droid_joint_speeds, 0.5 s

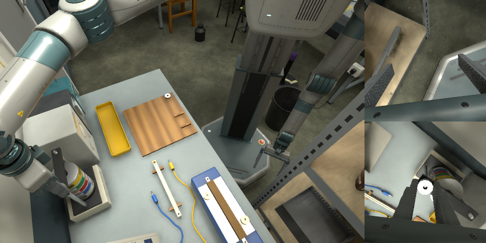R joints 84 43 -88 44 -91 85 -158, 745 -528 1114, 0 0 -100, -35 -94 0, 29. L joints -9 1 -13 29 -1 8 1, 239 188 459, 46 -12 -88, -22 -97 1, 128. Torso joints 927. Base. Camera 827 -157 1667, -55 -16 -82, -26 97 -2

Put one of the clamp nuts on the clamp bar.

[0.00, 0.00, 0.00, 0.02, -0.02, 0.00, 0.59, 0.87, 0.00, 0.00, 0.00, 0.00, 0.00, 0.00, 0.00, 0.00, 0.000, 0.000, 0.000, 0.000]
